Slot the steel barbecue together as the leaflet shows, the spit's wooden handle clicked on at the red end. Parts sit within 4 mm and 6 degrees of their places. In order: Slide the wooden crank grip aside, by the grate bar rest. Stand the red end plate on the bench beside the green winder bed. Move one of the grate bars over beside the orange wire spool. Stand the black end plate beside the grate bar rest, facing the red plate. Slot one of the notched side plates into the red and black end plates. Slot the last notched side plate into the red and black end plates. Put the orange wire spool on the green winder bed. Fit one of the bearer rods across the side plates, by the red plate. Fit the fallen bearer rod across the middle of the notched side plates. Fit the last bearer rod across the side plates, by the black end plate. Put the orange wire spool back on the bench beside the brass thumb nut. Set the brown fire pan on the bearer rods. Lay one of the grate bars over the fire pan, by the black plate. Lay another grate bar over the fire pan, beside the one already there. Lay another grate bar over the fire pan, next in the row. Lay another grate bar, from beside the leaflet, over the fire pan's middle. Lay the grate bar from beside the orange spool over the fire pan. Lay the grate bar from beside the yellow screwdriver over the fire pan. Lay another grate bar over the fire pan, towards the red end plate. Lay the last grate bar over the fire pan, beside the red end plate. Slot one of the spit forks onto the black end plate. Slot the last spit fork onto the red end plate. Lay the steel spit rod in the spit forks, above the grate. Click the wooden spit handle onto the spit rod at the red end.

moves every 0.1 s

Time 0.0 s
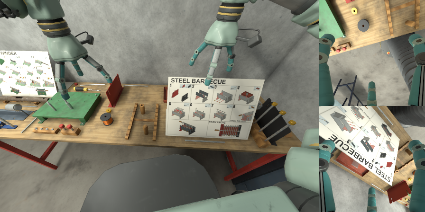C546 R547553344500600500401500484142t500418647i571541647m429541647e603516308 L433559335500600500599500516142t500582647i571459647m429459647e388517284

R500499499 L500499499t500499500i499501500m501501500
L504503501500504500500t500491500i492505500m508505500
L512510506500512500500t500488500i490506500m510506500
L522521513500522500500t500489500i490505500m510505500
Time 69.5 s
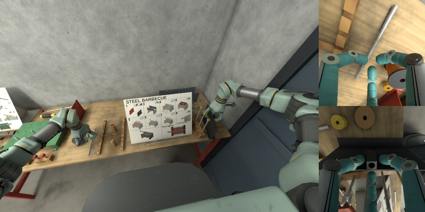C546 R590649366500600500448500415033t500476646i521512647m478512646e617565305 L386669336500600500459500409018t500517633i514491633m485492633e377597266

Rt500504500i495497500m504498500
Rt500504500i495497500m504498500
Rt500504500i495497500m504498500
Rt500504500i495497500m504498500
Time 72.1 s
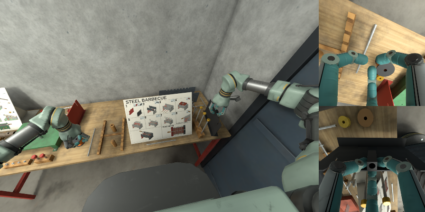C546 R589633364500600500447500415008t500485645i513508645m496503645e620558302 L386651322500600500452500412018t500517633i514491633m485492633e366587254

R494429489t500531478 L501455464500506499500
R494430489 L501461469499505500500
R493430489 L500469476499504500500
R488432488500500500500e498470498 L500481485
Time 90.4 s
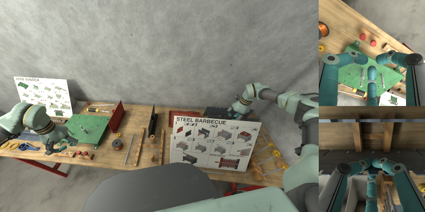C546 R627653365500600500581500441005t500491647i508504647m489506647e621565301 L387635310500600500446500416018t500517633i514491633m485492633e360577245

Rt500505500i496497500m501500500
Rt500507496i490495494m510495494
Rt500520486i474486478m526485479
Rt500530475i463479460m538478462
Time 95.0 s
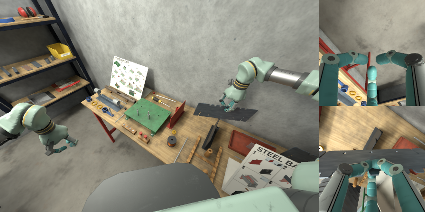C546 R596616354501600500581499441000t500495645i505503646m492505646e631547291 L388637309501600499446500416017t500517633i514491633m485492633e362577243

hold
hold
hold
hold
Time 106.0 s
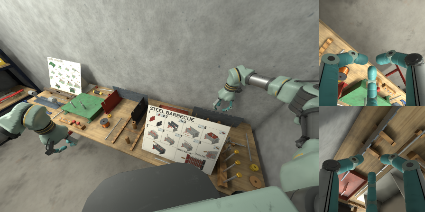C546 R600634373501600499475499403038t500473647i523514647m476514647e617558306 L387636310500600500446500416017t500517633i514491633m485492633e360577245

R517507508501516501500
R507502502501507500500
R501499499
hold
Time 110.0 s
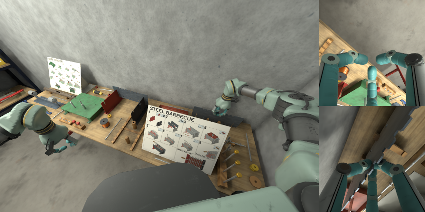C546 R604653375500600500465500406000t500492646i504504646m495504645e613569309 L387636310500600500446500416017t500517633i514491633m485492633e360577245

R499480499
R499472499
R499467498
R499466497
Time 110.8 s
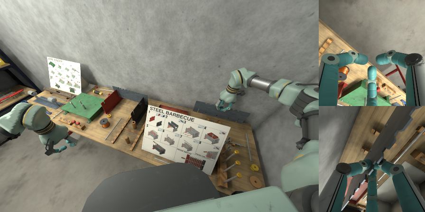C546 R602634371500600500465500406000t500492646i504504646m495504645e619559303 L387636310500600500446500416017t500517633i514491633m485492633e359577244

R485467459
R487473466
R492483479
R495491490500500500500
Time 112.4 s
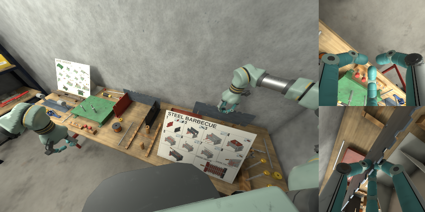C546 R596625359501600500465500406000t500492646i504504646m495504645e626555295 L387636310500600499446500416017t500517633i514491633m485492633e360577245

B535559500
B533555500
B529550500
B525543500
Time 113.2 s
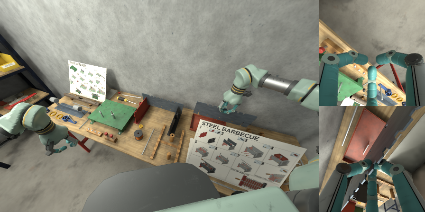C546 R598625358501600500465501406000t500492646i504504646m495504645e630555293 L388636310501600500446500416017t500517633i514491633m485492633e362577244

hold
hold
hold
hold
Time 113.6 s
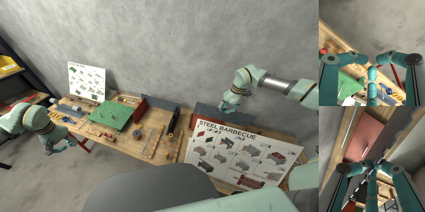C546 R597626359500600500465500406000t500492646i504504646m495504645e625555295 L387635310500600500446500416017t500517633i514491633m485492633e358577245

hold
hold
hold
R502496497
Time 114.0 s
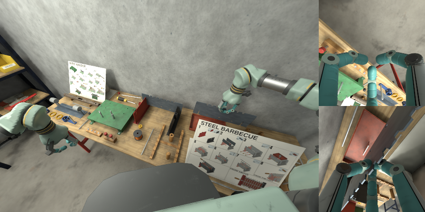C546 R597626358501600500465500406000t500492646i504504646m495504645e627555294 L387636310500600500446500416017t500517633i514491633m485492633e360577245

hold
hold
R489493499500492500500
R477490499500483500500
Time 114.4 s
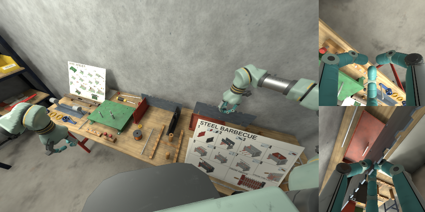C546 R597626358500600500466500406000t500492646i504504646m495504645e626555295 L387635310500600500446500416017t500517633i514491633m485492633e359577245

R462485499500472500500
R454482499500464500500
R448480499500459500500
R448480498501458500500
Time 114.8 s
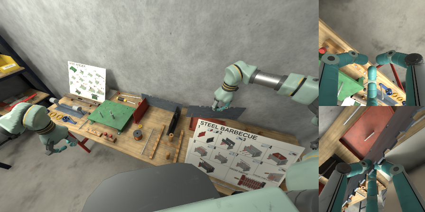C546 R582621359500600500506500400000t500492646i504504646m495504645e622552300 L387636310500600500446500416017t500517633i514491633m485492633e359577245

R448481498500458500500
R448481498500459500500
R447481499500458500500
R448481499501459500500
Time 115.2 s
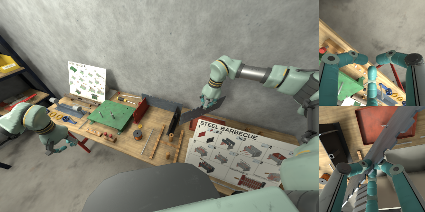C546 R564616359500600500554500416000t500492646i504504646m495504645e614549309 L387636310500600500446500416017t500517633i514491633m485492633e360577245

R448481499500458500500
R448481499500458500500
R448480499500458501500
R449481499500458501500
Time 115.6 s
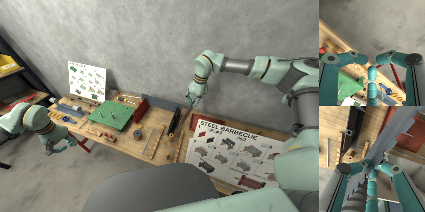C546 R546611359500600500588500453000t500492646i504504646m495504645e603544317 L387636310500600500446500416017t500517633i514491633m485492633e360577245

R449483499500459501500
R449488500500458500500
R450495502501458500500
R451502504501458500500
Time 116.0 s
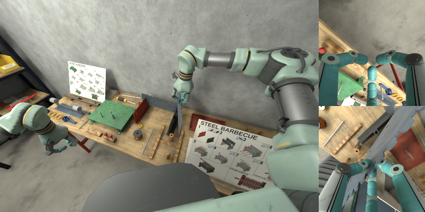C546 R528607360500600500600500503000t500492646i504504646m495504645e589540324 L387636310500600500446500416017t500517633i514491633m485492633e360577245

R451508505500459501500
R452511505500459501500
R452512506500458501500
R453513505501458500500
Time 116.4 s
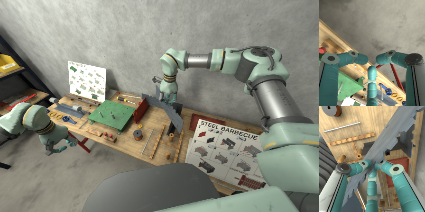C546 R510612362499600499586501551000t500492646i504504646m495504645e573541329 L387636310500600500446500416017t500517633i514491633m485492633e360577244

R453513506501458500500
R454512505501459500500
R460510505500464501500
R469507503500472501500
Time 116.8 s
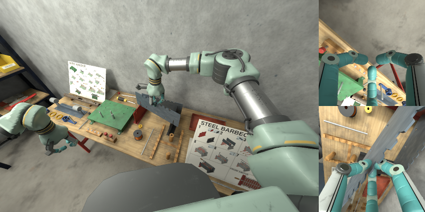C546 R494618365500600500551500586000t500492646i504504646m495504645e556544332 L388636310500600500446500416017t500517633i514491633m485492633e360577244

R483502502500483501500
hold
R501496499501498500500
R502496498
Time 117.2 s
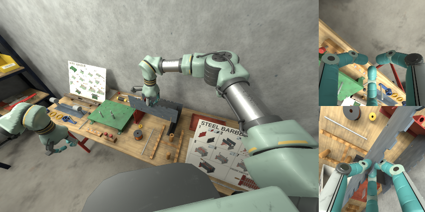C546 R489619365499600499538501593000t500492646i504504646m495504645e551545332 L388636310500600500446500416017t500517633i514491633m485492633e360577244

hold
R501497498
R501505498500499500500
R502515497501498500500
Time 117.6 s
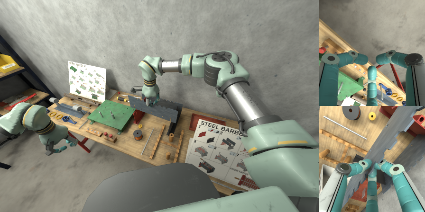C546 R489620365500600500538500593000t500492646i504504646m495504645e550546332 L388636310500600500446500416017t500517633i514491633m485492633e360577245

R503526496502497500500
R504530496502496500500
R504526497
R502519498
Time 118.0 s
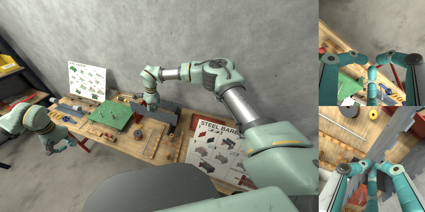C546 R490631365500600502534498594000t500492646i504504646m495504645e551552332 L388636310500600500446500416017t500517633i514491633m485492633e360577244

R501513498
R501512498
R501516498
R501519498
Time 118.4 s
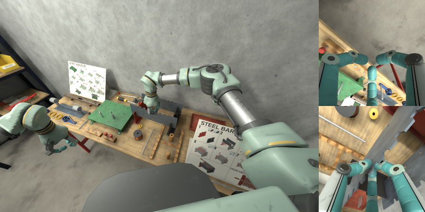C546 R490637365500600502534498594000t500492646i504504646m495504645e550556332 L388636310500600500446500416017t500517633i514491633m485492633e360577244

R501518498
R502513498
R501508498
R501505498
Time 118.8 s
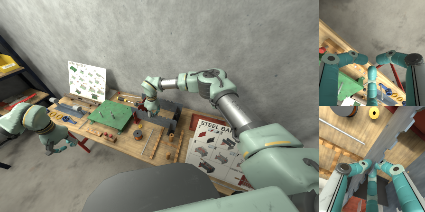C546 R490644365500600502534498594000t500492646i504504646m495504645e549560332 L388636310500600500446500416017t500517633i514491633m485492633e360577244

R501502498
hold
hold
Lt500502502i503499502m498499502
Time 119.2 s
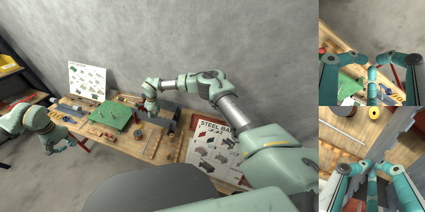C546 R490644365500600502534498594000t500492646i504504646m495504645e549561332 L388636310500600500446500416018t500517633i514491633m485492633e360577245

Lt500516511i514492511m486492511
Lt500535516i535480517m466480517
Lt500551513i545474513m456474513
Lt500547504i540477504m460477504
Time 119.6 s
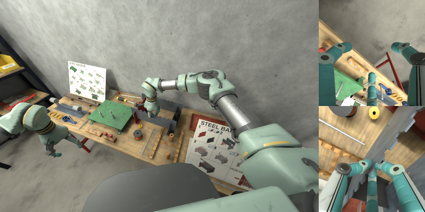C546 R490644365500600502534498594000t500492646i504504646m495504645e549561332 L388636310500600500446500416103t500560650i551470650m449471650e360577245

Lt500532498i527485497m473484497
Ri464477457m535478460
Ri465477458
Ri466477458m534478460
R501501498t500518489i481486482m519487483 Lt500491499i494503499m507504499
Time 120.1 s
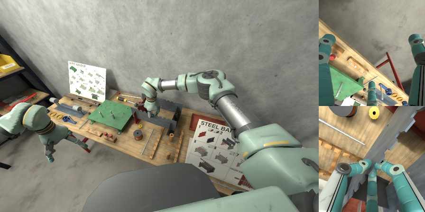C546 R490645365500600502534498594000t500492646i504504645m495504645e549561332 L388636310500600500446500416142t500582647i570460647m430459647e360577245

Rt500501500i503500500m497500500 Lt500488500i490505500m510506500
Rt500499500i505501500m495501500 Lt500489499i491505499m510506499
Rt500497500i506501501m494501501 Lt500492500i491505500m510506500
Rt500496499i506500500m494500500 Lt500494500i491506500m510506500
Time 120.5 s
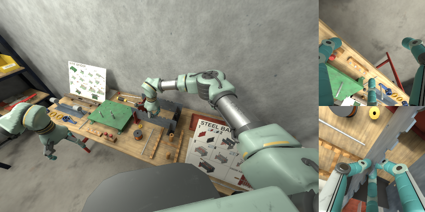C546 R490645365500600502534498594005t500490646i508507646m491507645e549562332 L388636310500600500446500416120t500569647i559466647m442466647e360577245

Rt500491500i511503501m491502501 Lt500495500i490506500m511506500
Rt500486501i517507501m486507501 Lt500495500i490506500m510506500
Rt500489501i516507500m487507501 Lt500493500i490505500m510506500
Ri508504500m493504501 Lt500492500i491505500m504503500
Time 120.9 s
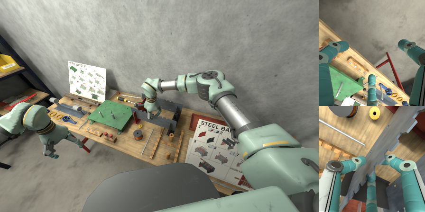C546 R490645365500600502533498594033t500477646i522512647m478511646e549562332 L388636310500600500446500416097t500561647i548473647m454474647e360577245

R502498499i501500500m499501500 Lt500491500i496502500m504502500
Rm501500500 Lt500491500i497502500
Ri498499500 Lt500501500i499501500m501500500
Rm501500500 Lt500494500i485509498m514508498
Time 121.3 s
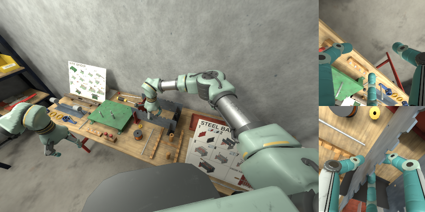C546 R490645365500600502534498594036t500475647i524513646m477513646e549562332 L388636310500600500446500416085t500552647i543475647m457475647e360577245

Ri499500500 Lt500497500i499501500m501501500
Ri498500500m501500500
Lt500498500
Li503498500
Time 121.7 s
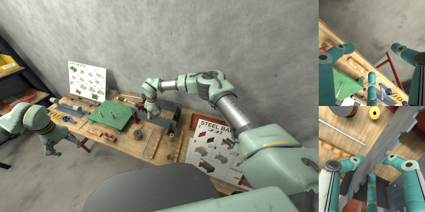C546 R490645365500600502534498594035t500475647i522513646m478513646e549562332 L388636310500600500446500416079t500549647i540477647m460477647e360577245

hold
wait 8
R501495499 L505499500500504500500
R501489499 L510500501500511500500
R502479499 L519501504500521500500
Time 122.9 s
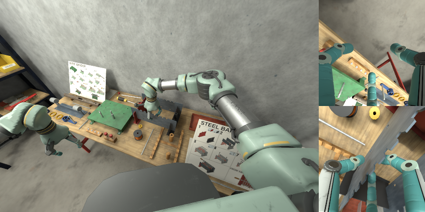C546 R490644365500600502533498594034t500475647i522513646m478513646e549561332 L389636310500600500442500419080t500548647i541476647m459476647e361577246

R504470498 L526503506500530500500
R513463494 L532504507500536500500
R526461488 L534504507500538500500
R540462482 L534503507501539500500
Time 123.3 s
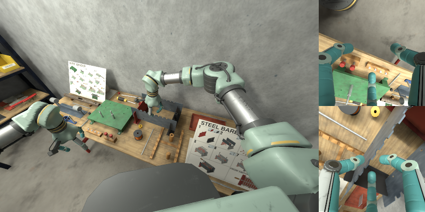C546 R493633363500600502533498594034t500475647i522513646m478513646e555553332 L398638313500600499415500447080t500548647i541476647m459476647e363579252

R546463479 L534503507501539500500
R548464478499501500500 L534504507500539500500
R548464478 L534504507500539500500
R548465479 L533505508500539500500
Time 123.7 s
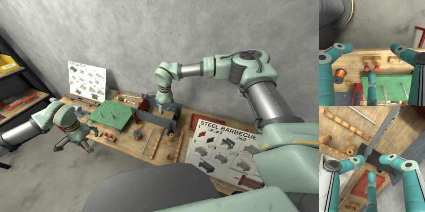C546 R509620356500600502534498594034t500475647i522513646m478513646e572543330 L410640316500600499400500493080t500548647i541476647m459476647e366580260

R548465479 L533505508500539500500
R548465479 L533504508500539500500
R548465478 L534504507500539500500
R544468480498500499500 L531503506500536499500
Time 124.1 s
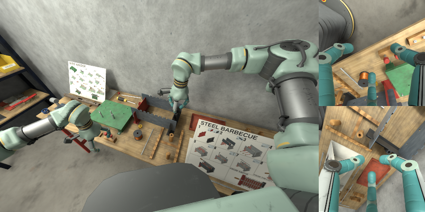C546 R525608349500600502534498594034t500475647i522513646m478513646e590534322 L421642319500600499408500540080t500548647i541476647m459476647e371580269

R537473483 L526503505500530499500
R525481488 L517502503500521500500
R513489493 L509501501
hold
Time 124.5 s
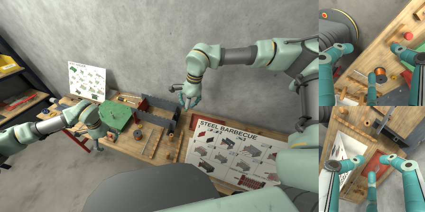C546 R535601345500600500534500594034t500475647i522513646m478513646e599530316 L428643321499600499424500565080t500548647i541476647m459476647e374580275

hold
R499499499
L500498499
hold
